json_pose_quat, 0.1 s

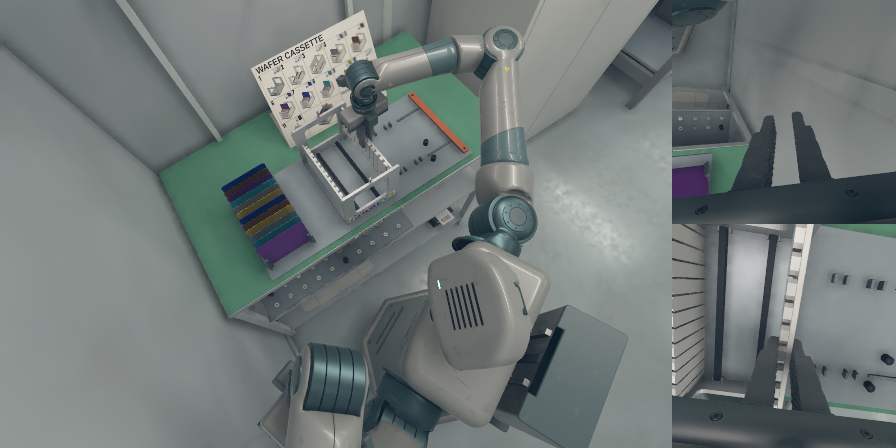R 510 -384 1022, 2 0 -100, -42 -91 0, 14. L 248 286 1304, 24 37 -90, 6 92 39, 20. Base. Camera 147 148 1948, 29 -25 -92, -83 -54 -12
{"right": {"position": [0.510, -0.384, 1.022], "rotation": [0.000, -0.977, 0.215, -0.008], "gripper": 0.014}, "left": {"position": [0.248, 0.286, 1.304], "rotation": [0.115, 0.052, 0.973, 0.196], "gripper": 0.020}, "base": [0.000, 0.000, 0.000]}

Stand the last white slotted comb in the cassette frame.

{"right": {"position": [0.511, -0.385, 1.018], "rotation": [-0.001, -0.977, 0.215, -0.012], "gripper": 0.000}, "left": {"rotation": [0.115, 0.052, 0.973, 0.195]}}
